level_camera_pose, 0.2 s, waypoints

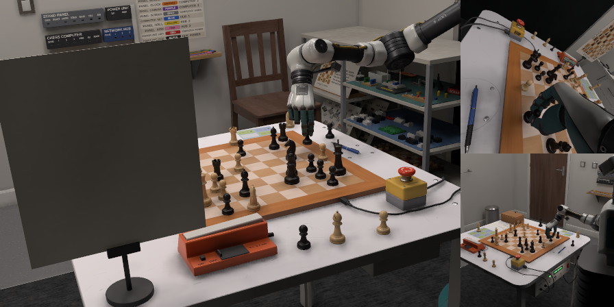R 193 514 1616, 0 100 0, -15 0 -99, 8, tips 15 34 124, 23 55 125, 6 58 125, -10 41 57, -22 41 51. Base. Camera 591, -2 33 94, 100 7 0
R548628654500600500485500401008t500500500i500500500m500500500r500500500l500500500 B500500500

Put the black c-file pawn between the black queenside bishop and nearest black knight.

R538626652500600500458501409000t501512496i499495498m500494498l501499500
